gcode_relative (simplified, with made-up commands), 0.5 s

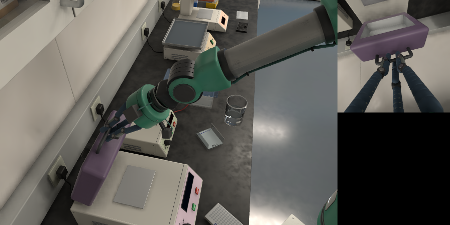R 680 617 412, 52 50 -69, -84 45 -30, 18. Camera 166 821 1019, 54 -45 -71, -64 -77 0

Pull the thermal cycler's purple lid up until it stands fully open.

G91 G1 X73.6 Y54.6 Z4.1 A-0.9 B0.4 C-0.3 S0.0
